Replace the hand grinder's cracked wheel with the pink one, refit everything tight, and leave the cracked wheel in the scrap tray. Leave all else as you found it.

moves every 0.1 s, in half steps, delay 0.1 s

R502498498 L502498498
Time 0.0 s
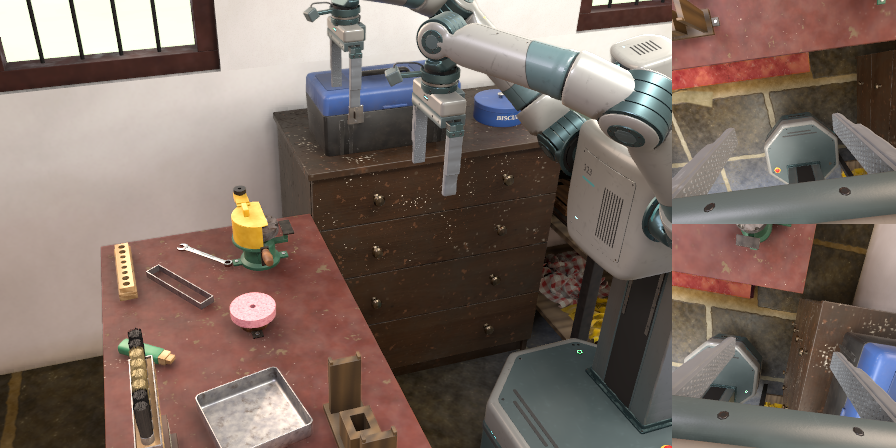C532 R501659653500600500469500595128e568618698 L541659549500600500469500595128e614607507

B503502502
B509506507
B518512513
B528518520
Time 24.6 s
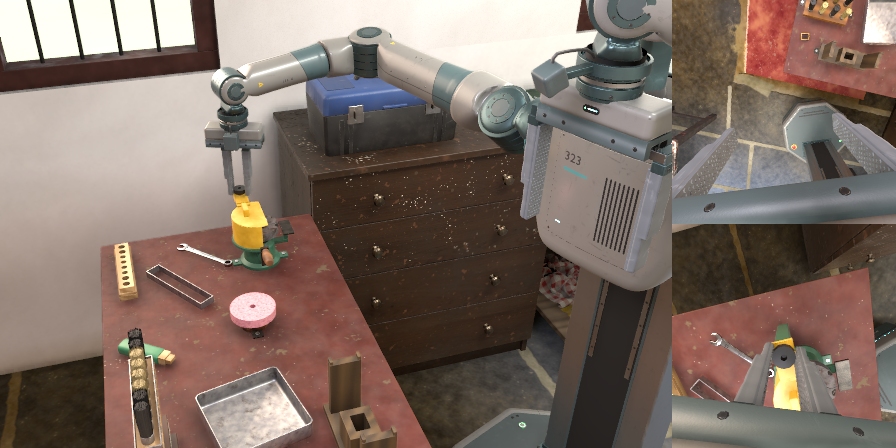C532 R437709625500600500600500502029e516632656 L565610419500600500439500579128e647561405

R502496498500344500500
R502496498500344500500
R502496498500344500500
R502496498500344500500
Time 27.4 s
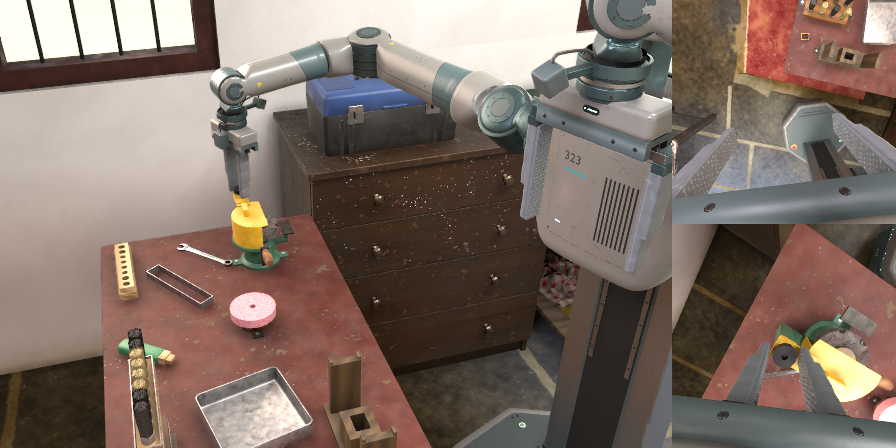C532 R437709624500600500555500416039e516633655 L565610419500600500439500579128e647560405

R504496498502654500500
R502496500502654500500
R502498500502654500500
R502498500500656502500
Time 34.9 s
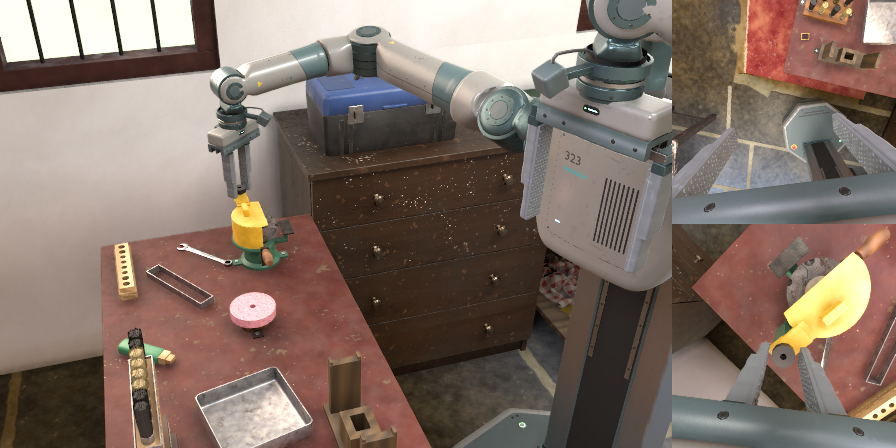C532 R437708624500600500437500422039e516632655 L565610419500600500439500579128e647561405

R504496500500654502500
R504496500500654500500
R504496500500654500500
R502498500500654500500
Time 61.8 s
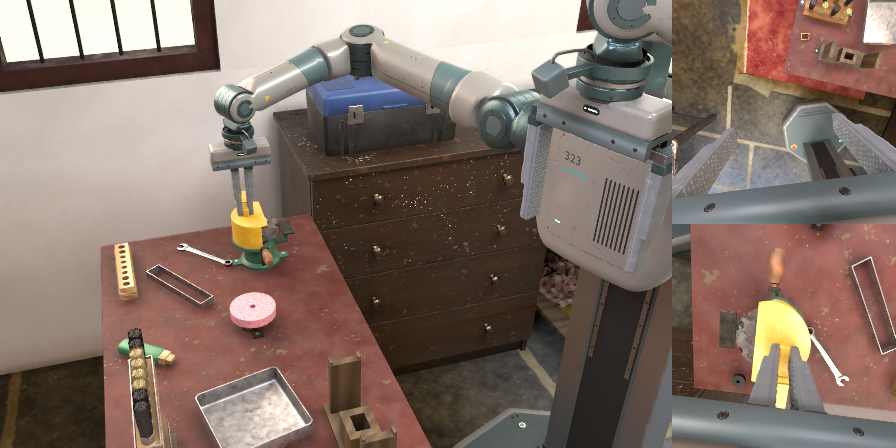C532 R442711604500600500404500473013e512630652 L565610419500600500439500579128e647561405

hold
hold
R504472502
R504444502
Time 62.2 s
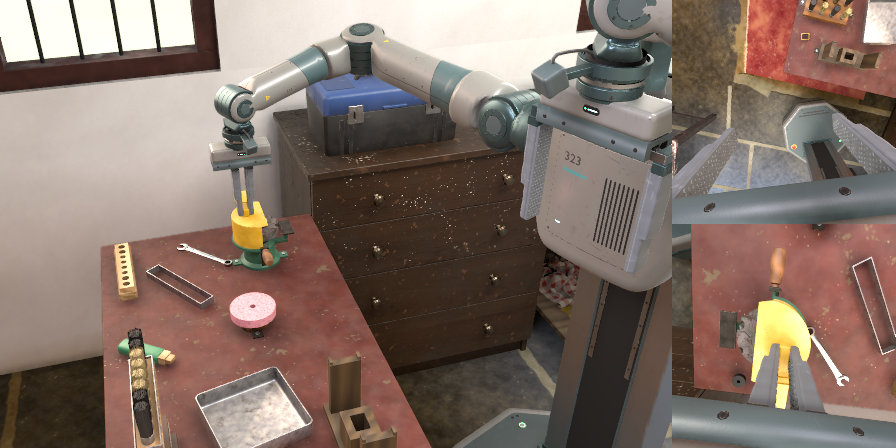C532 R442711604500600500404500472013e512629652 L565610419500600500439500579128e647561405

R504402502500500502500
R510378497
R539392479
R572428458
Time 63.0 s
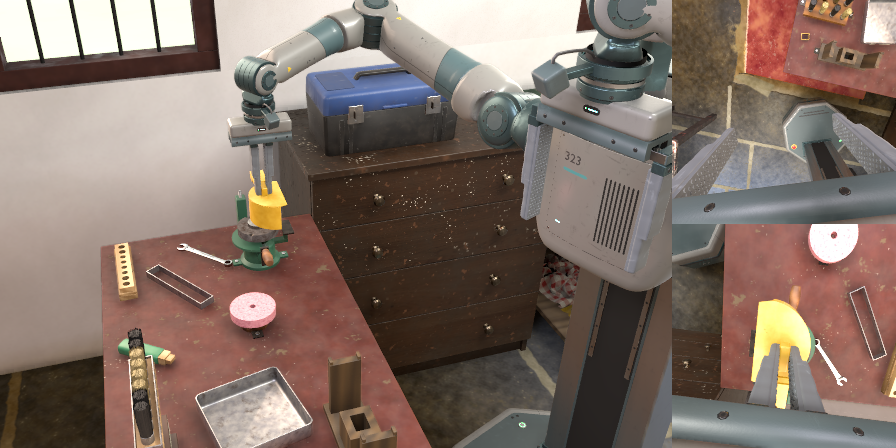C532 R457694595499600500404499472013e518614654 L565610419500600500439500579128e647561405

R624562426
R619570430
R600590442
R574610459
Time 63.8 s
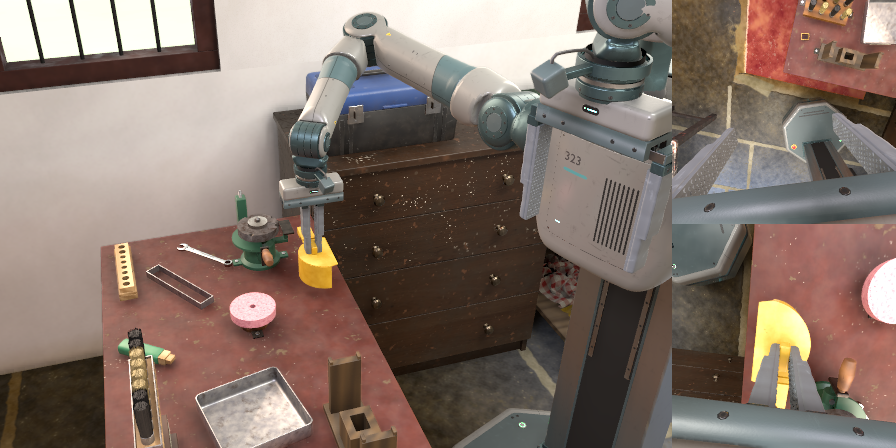C532 R482723580500600500404500472013e514624653 L565610419500600500439500579128e647561405

R504530500
hold
hold
hold
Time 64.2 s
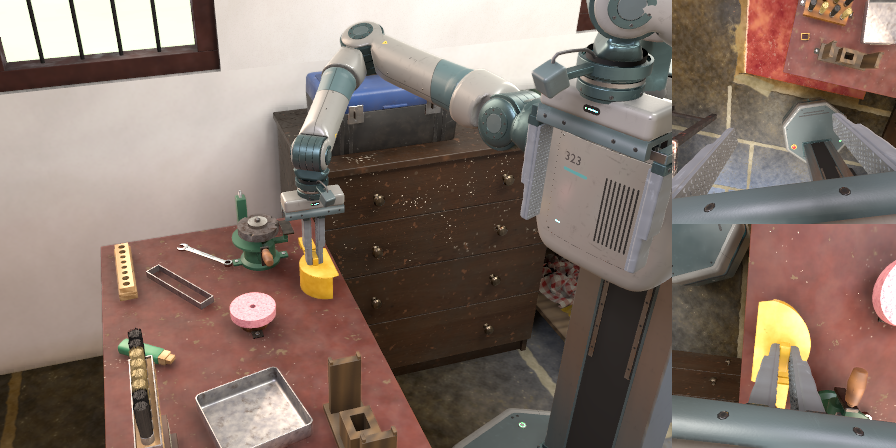C532 R482728580500600500404500472013e513629653 L565610419500600500439500579128e647561405

hold
R502500500500500500515
hold
R502498498
R502490500
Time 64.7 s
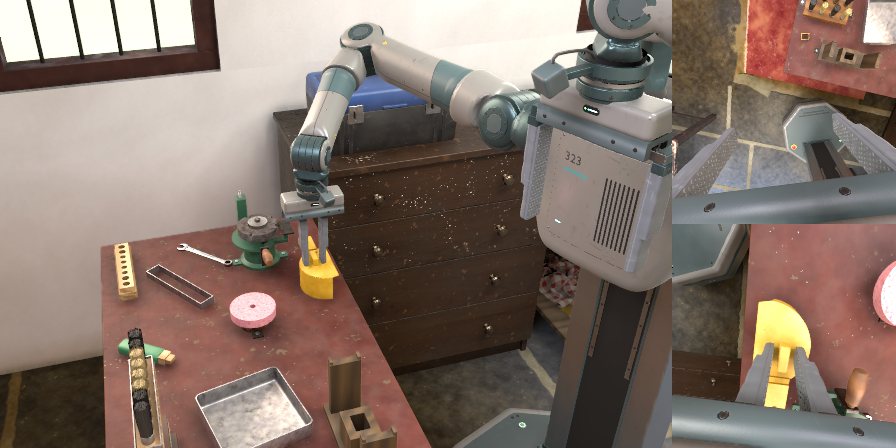C532 R482728580500600500404500472028e513630653 L565610419500600500439500579128e647561405

R502468500
R500442502500498500503
R481414510500494500500
R457400519500486500500
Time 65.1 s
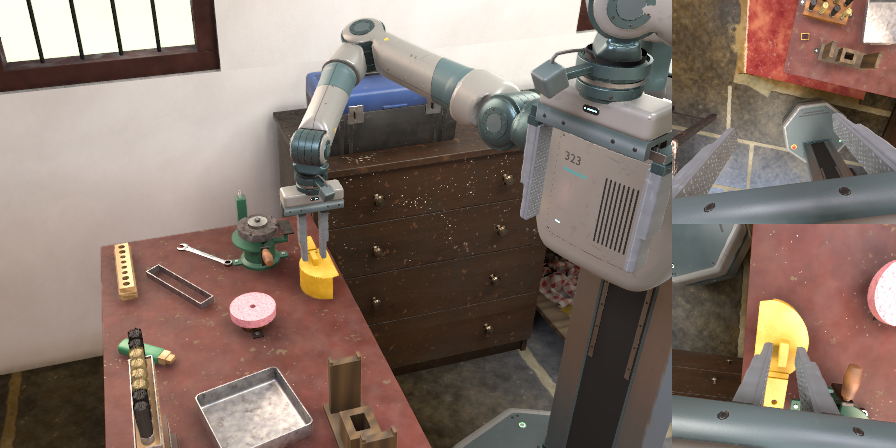C532 R482723580500600500404500472031e513627653 L565610419500600500439500579128e647561405

R421416535500476500500
R393446547500468500500
R374474557500462500500
R364488560500458500500
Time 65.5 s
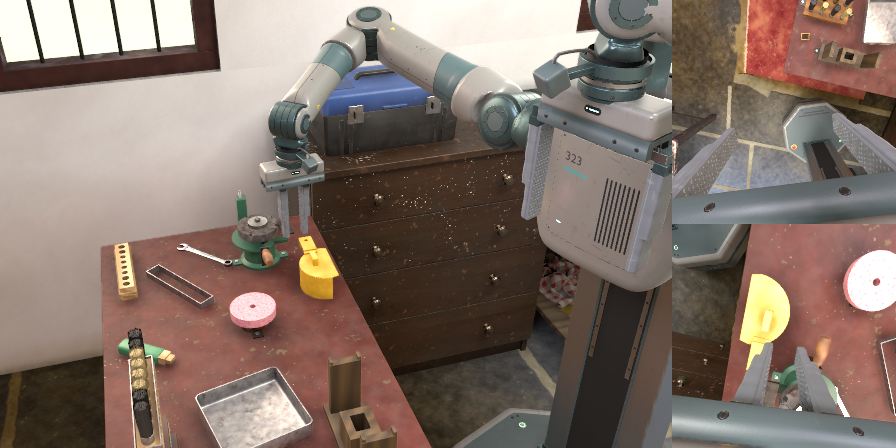C532 R469711585500600500408500460031e515621653 L565610418500600500439500579128e647561405

R360494559500456502500
R359498563502458502500
R361500564502458502500e457680456
R363502566502458502500e449668435
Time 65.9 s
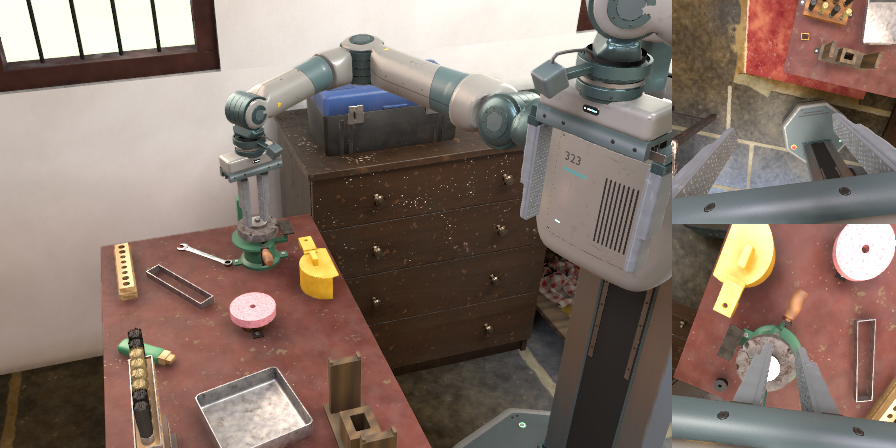C532 R447710595500600499420500439031e511636652 L565610419500600500439500579128e647561405

R363506562502458502500
R366512558502458500500
R377536551504460500500
R392564543504466502500
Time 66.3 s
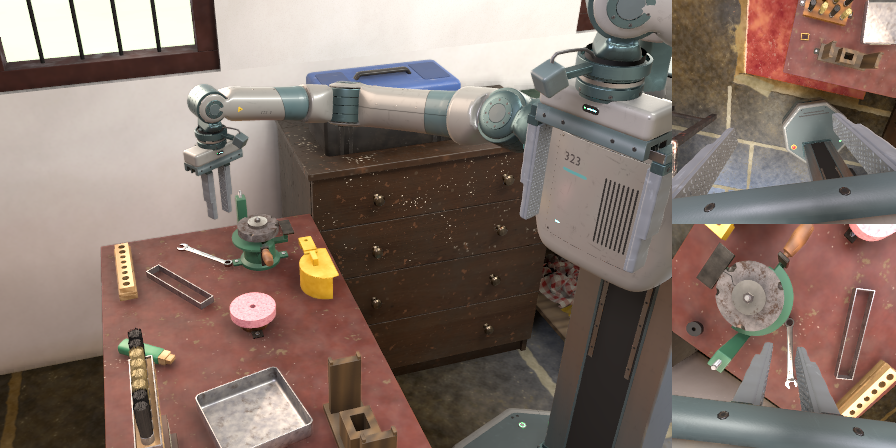C532 R425712606501600498436499423031e503658642 L565610419500600500439500579128e647561405

R419598532504474502500
R449620522
R474618513504492502500
R489598507503496504500
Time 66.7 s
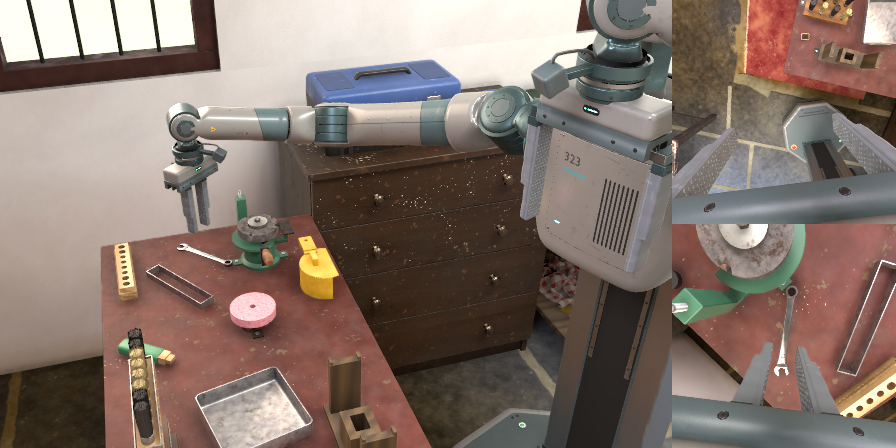C532 R412727610502600499447500415031e495666628 L565610418500600500439500579128e647561405

R498562504
R500532500
hold
hold
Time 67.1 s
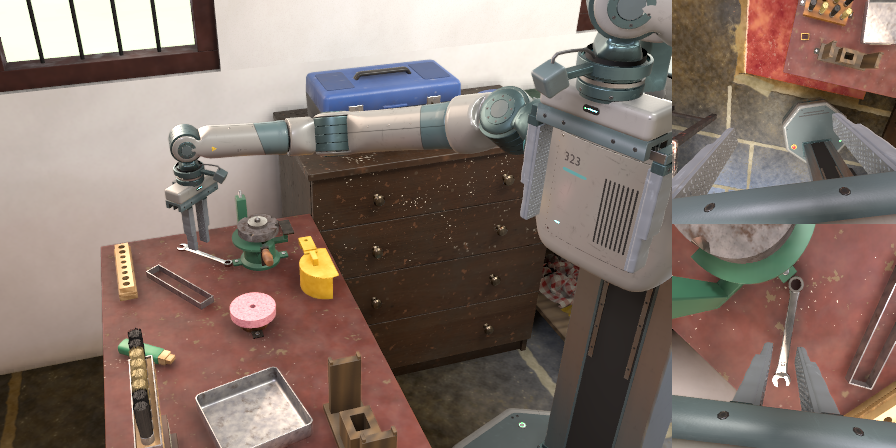C532 R411737611500600500448500415031e495670626 L565610419500600500439500579128e647561405

hold
hold
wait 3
R502494498
hold
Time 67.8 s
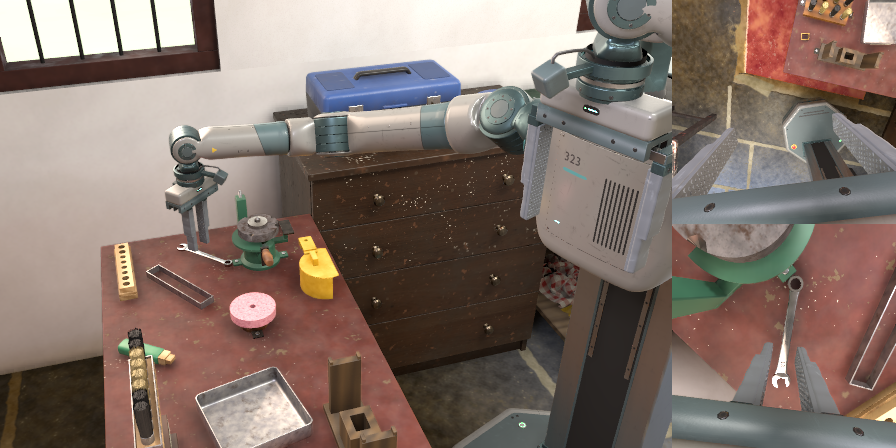C532 R411737611500600500448500415031e495671626 L565610419500600500439500579128e647561405

hold
hold
R504518497
R507536495
R506544497
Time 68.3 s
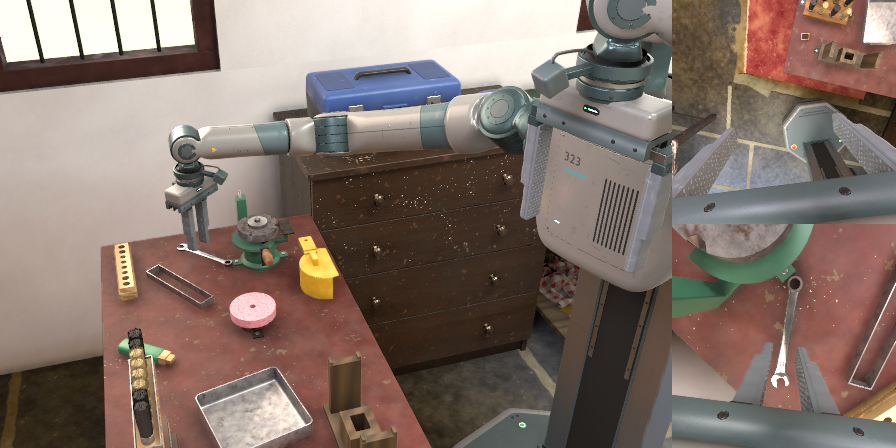C532 R411738611500600500448500415031e495671626 L565610419500600500439500579128e647561405

R504536498
R504522498
R504510498500500500500
hold
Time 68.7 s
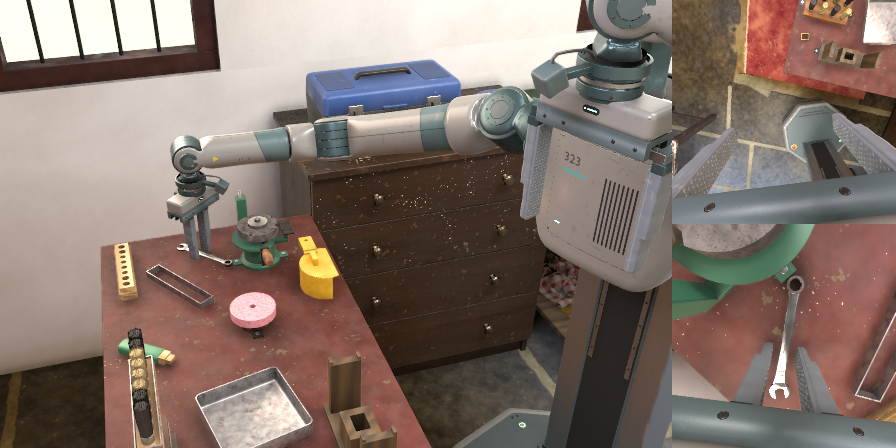C532 R412743610500600500448500415031e496673625 L565610419500600500439500579128e647561405

R504508498500500500469
hold
L502498500
hold
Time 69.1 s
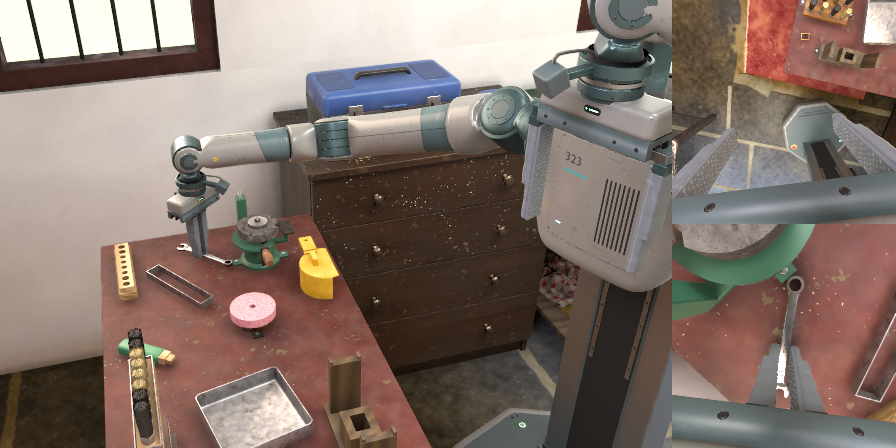C532 R412743610500600500448500415013e496673625 L565610419500600500439500579128e647561405

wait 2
R504486498
R504460498
R502420498
R504382500
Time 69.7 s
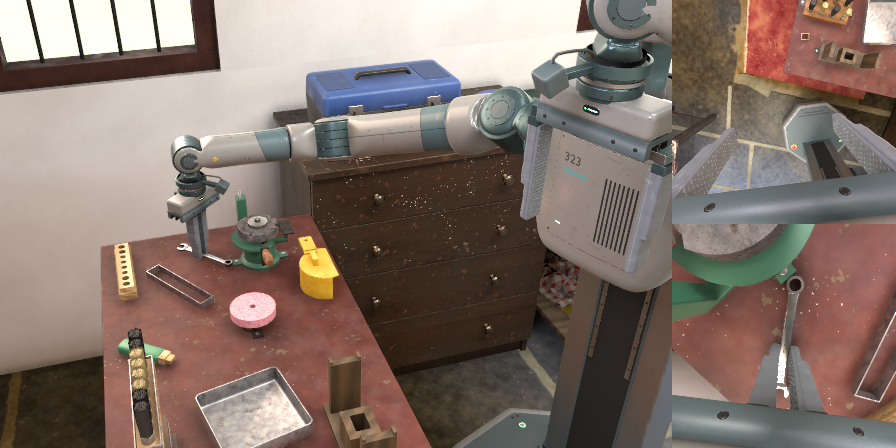C532 R412742610500600500448500415013e496673626 L565610419500600500439500579128e647561405

R506360499500502500500
R515358496
R534364488498508498500e502460518
R557378477498514500500e515458540
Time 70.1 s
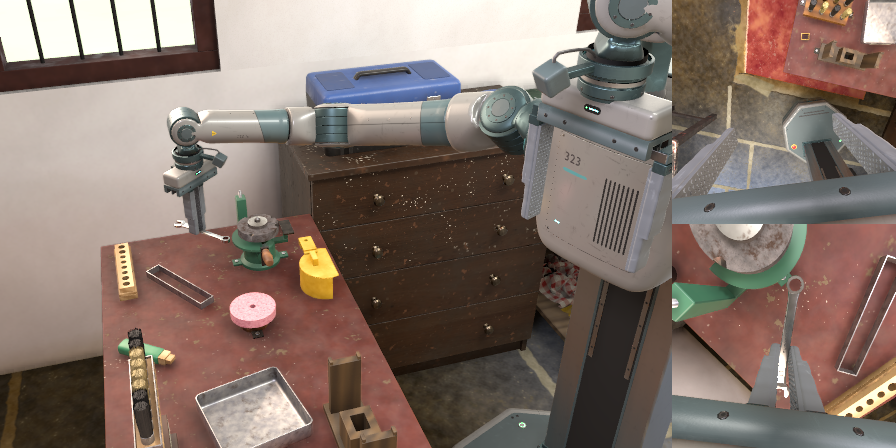C532 R412723610499600500447500415013e495665629 L565610418500600500439500579128e647561405

R585404466500524500500e534450565
R610432457500530500500e547446578
R627458449498534498500e556438583
R636476446498534498500e555424577
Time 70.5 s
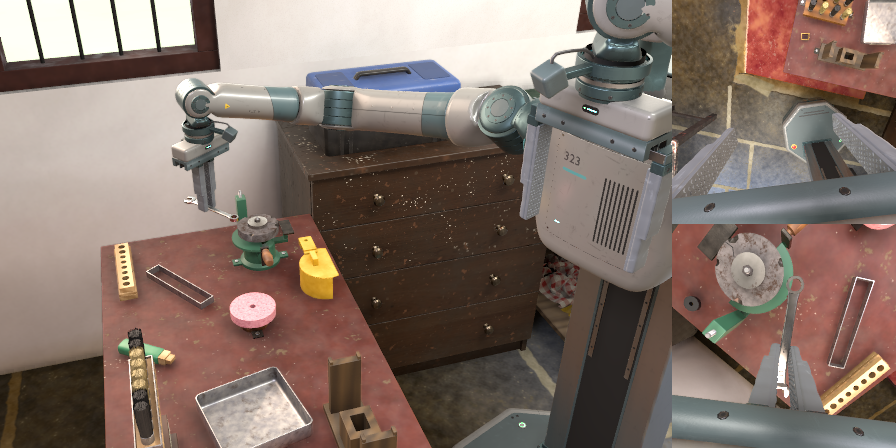C532 R422707605499600501439500421013e500657638 L565610419500600500439500579128e647561405

R638486442498536496500
R638490440498536496500
R640496441497536496500
R634508446496534498500
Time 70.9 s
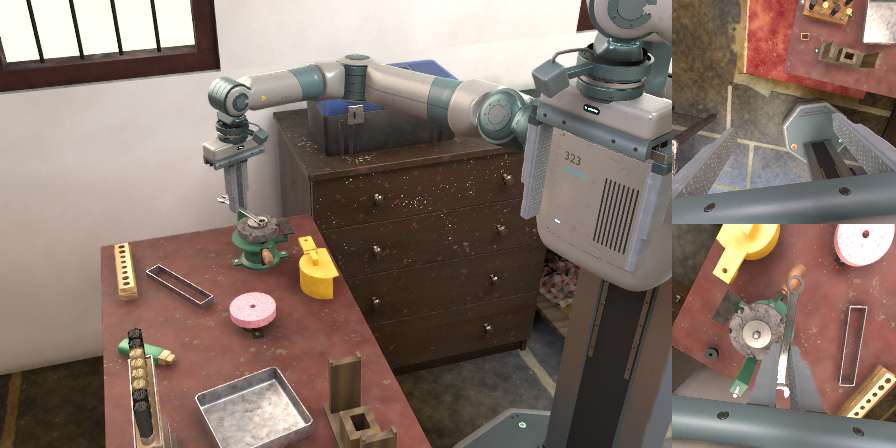C532 R442704597499600501425500434013e509644650 L565610419500600500439500579128e647561405

R604538460496526498500
R568564474498518498500
R534570486
R515556494
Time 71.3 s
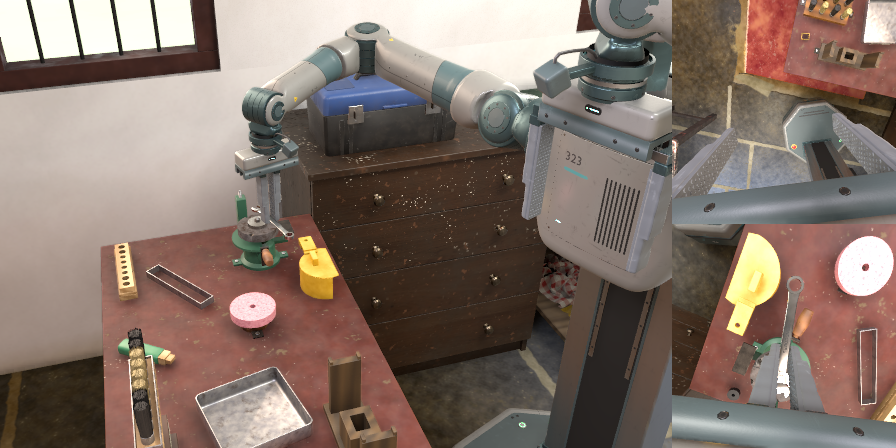C532 R459708589499600501416500446013e514629654 L565610418500600500439500579128e647561405

R506532499
hold
hold
hold
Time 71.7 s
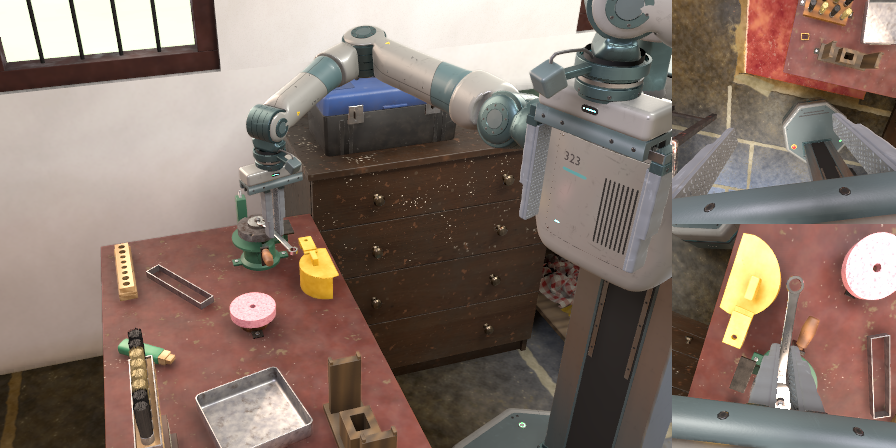C532 R460716589500600500415500448013e513631653 L565610419500600500439500579128e647561405

hold
hold
hold
hold
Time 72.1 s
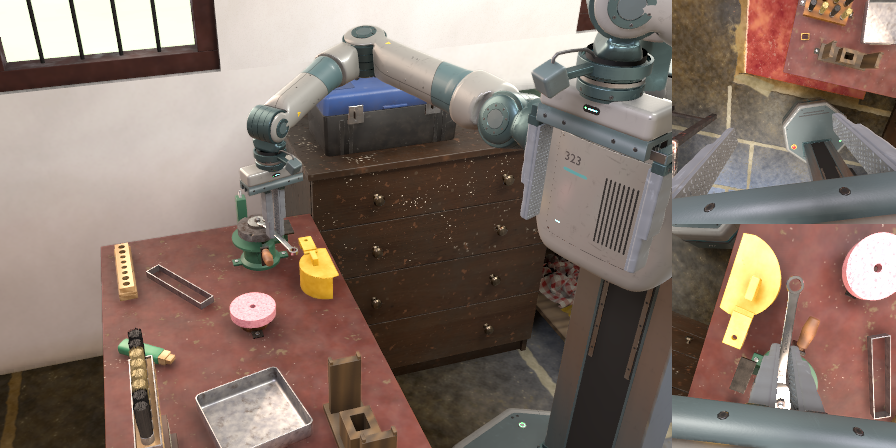C532 R460716589500600500415500448013e513631653 L565610419500600500439500579128e647561405

R502498504
R497498508
R495498509
R493498511
R491498511
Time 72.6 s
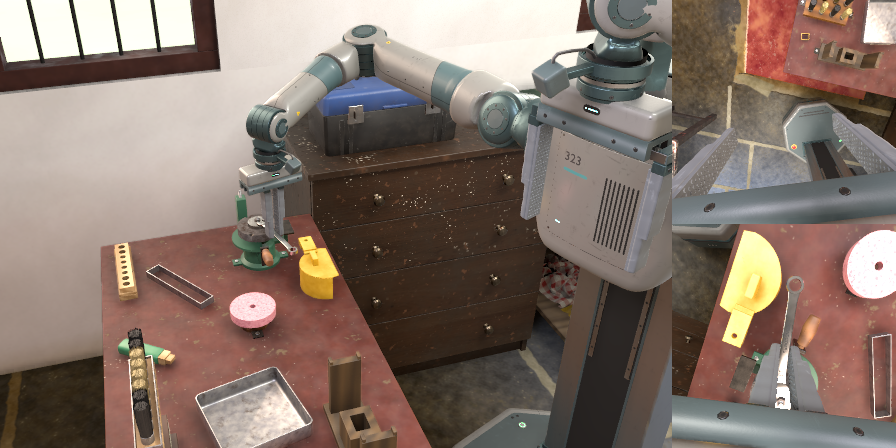C532 R460716590500600500415500448013e513631654 L565610419500600500439500579128e647561405

R491498511
R491498511
R493498511
R493496509
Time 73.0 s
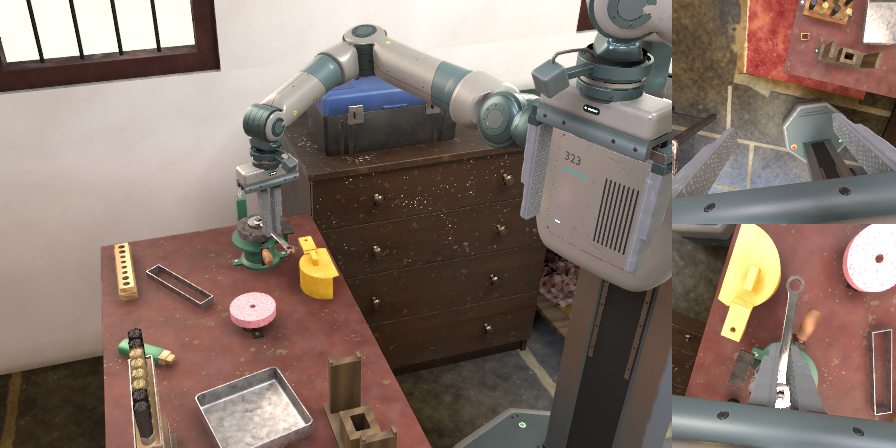C532 R458716591500600500415500448013e513631654 L565610419500600500439500579128e647561405

hold
R500496504
hold
hold
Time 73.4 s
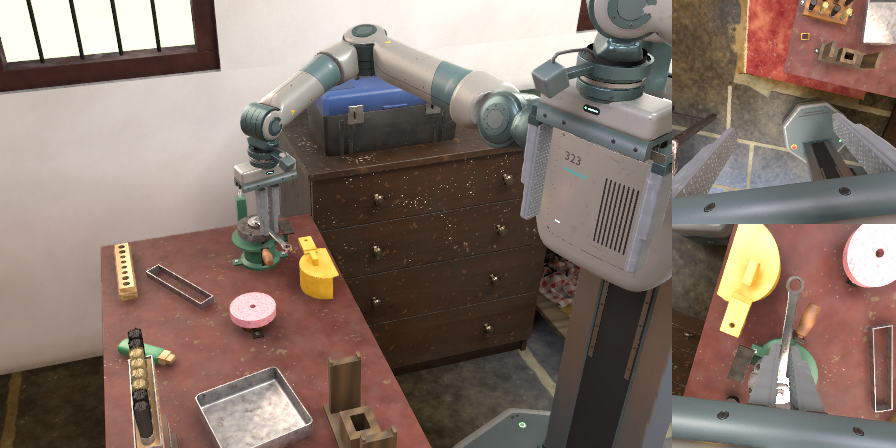C532 R457716593500600500415500448013e514630654 L565610419500600500439500579128e647561405

R504496502500494500500
R505496505500488500500
R507496507500484500500
R509496507500482500500
R511498509500478502500
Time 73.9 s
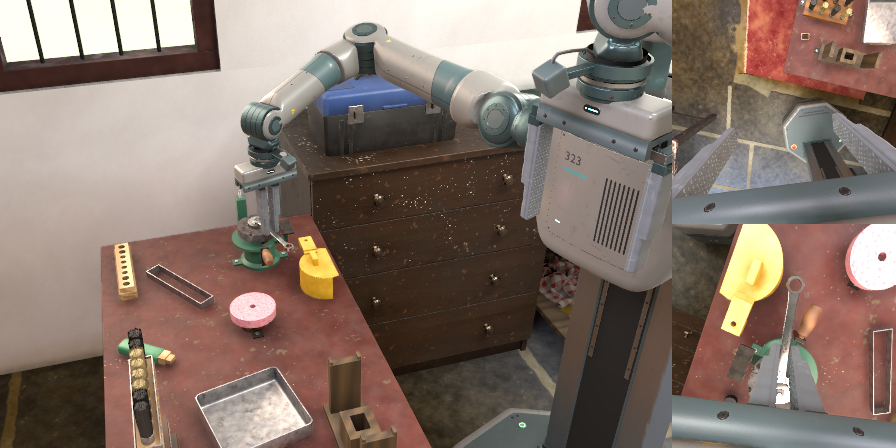C532 R457716593500600500416500445013e514629654 L565610418500600500439500579128e647561405

R513498510502476500500
R511498509502478500500
hold
hold
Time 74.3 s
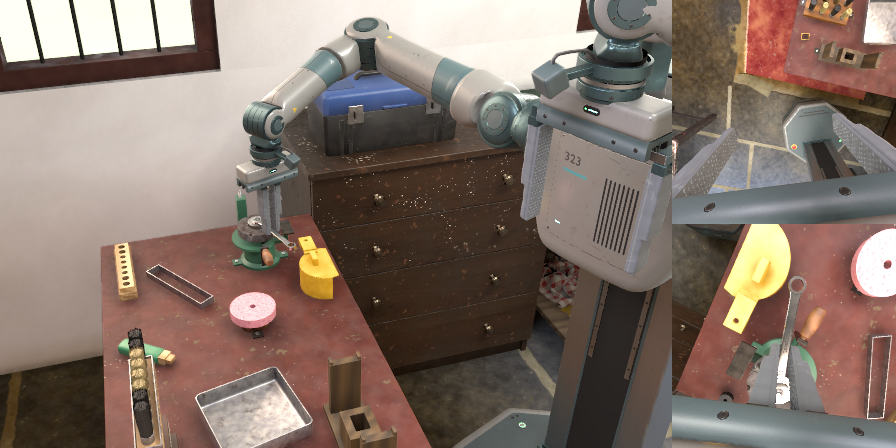C532 R458716593500600499421499439013e515627654 L565610418500600500439500579128e647561405

hold
hold
R513498512502476500500
R518498518502460500500
R521496523502446500500
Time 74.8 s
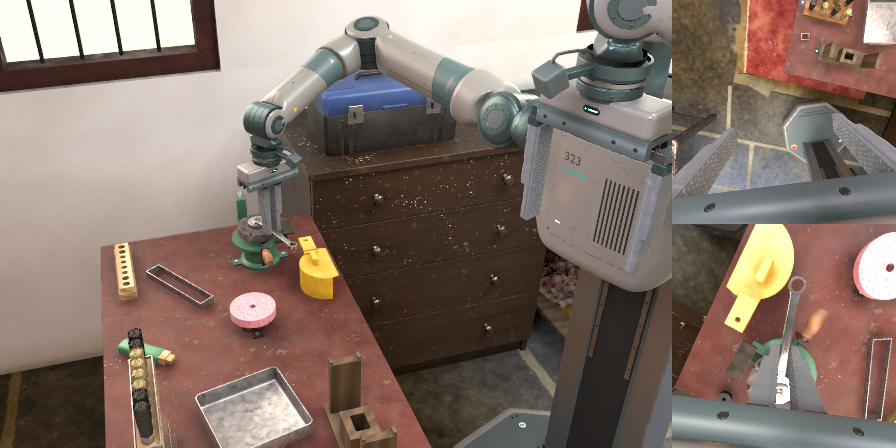C532 R458716594500600499423499437013e515626654 L565610418500600500439500579128e647561405

R521498527502442500500
R519498528502442498500
R517498528502442500500
R514498530502444500500
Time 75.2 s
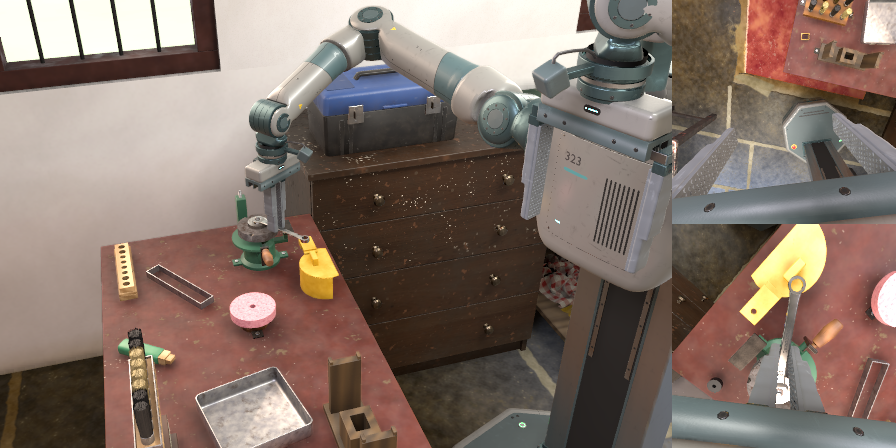C532 R461716597500600499443499418013e517620655 L565610419500600500439500579128e647561405

R513498528502448500500
R508496521502462500500
hold
R503496506
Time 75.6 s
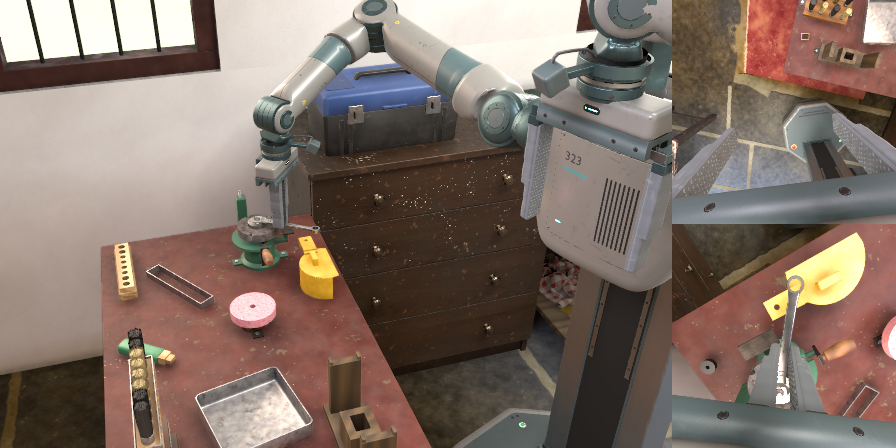C532 R463716600500600499468499405013e520616656 L565610419500600500439500579128e647561405

hold
hold
hold
R508496501
R516496500
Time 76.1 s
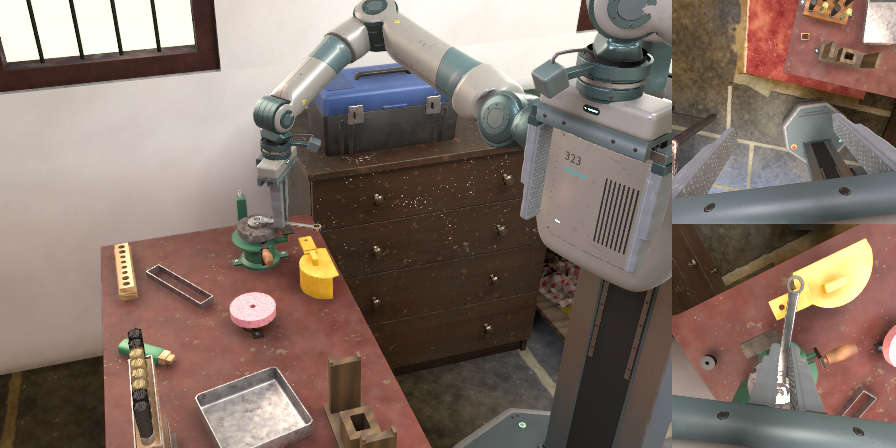C532 R463716601500600499472500404013e520616656 L565610419500600500439500579128e647561405

R526496501
R532496500
R532494500
R528488499
